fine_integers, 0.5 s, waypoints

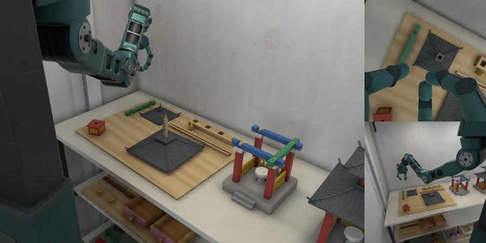R 672 166 223, 24 -9 -97, -36 -93 0, 17, tips 0 -33 153, 8 5 153, -7 4 152. Base. Camera -465 -523 732, 79 36 -50, 42 -91 2
67227,16635,22319,30164,-5693,3990,1725,0,-3287,15261,813,469,15264,-738,426,15233,0,0,0

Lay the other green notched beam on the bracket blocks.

68266,19270,21382,30226,-5013,4238,1707,0,-3235,15231,700,451,15215,-742,413,15315,9,1,4
